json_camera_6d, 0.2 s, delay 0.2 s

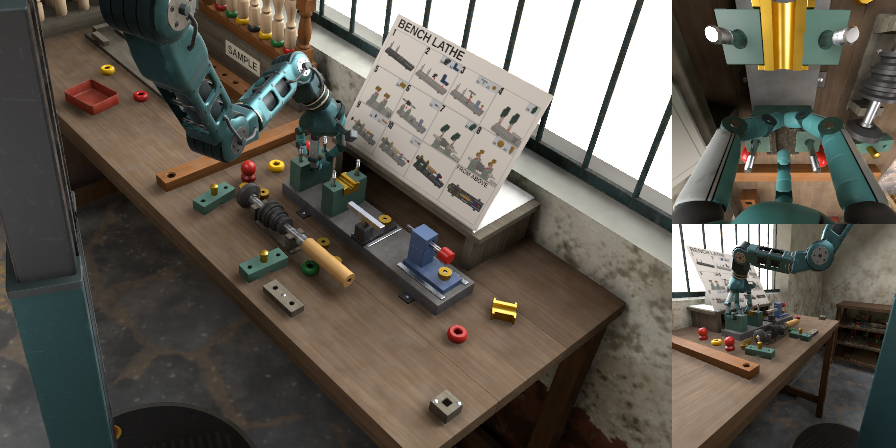R -37 -134 1728, -7 77 63, -98 7 -20, 29, tips 0 -8 149, 7 4 150, -46 27 153. Base. Camera 1093, 7 -77 -64
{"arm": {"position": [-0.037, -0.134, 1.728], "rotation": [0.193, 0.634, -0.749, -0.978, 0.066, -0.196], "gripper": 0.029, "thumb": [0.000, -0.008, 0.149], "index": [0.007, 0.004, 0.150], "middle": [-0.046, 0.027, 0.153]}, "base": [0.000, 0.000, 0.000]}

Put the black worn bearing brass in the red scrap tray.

{"arm": {"position": [-0.036, -0.171, 1.697], "rotation": [0.193, 0.634, -0.749, -0.978, 0.067, -0.195], "gripper": 0.013, "thumb": [0.000, 0.004, 0.142], "index": [-0.011, -0.006, 0.138], "middle": [-0.019, 0.012, 0.146]}, "base": [0.000, 0.000, 0.000]}
